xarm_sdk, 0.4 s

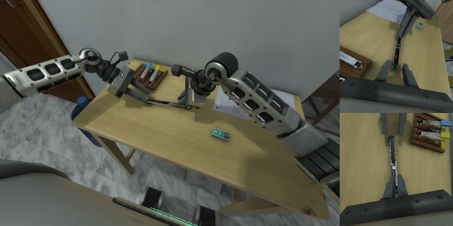R 458 90 41, 18 47 -87, 92 24 32, 8. L 443 226 39, 10 -78 -62, -99 -13 0, 33. Base. Head 18 52. Camera 111 23 420, 58 18 -79, 30 -95 0
right.set_servo_cartesian([458.4, 89.8, 41.2, 159.7, -22.6, 112.9])
right.set_gripper_position(63)
left.set_servo_cartesian([442.9, 226.3, 39.4, -179.9, -51.8, -82.6])
left.set_gripper_position(259)
base.move(0.0, 0.0, 0.0)
head.move(17.5, 52.3)

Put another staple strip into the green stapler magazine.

right.set_servo_cartesian([457.7, 88.9, 34.4, 161.0, -23.0, 112.1])
right.set_gripper_position(46)
left.set_servo_cartesian([443.8, 219.7, 24.7, -179.9, -51.8, -82.5])
